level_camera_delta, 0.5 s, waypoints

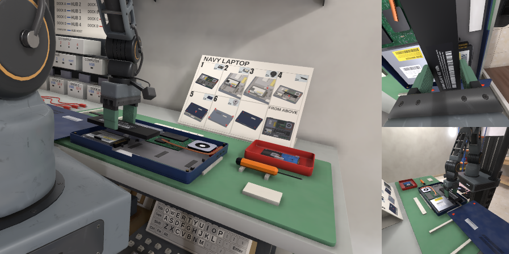R -166 189 655, -1 100 0, -45 0 -89, 58. Base. Camera 257, 3 27 96, 99 -12 0

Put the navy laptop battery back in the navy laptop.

R603504441500500499490
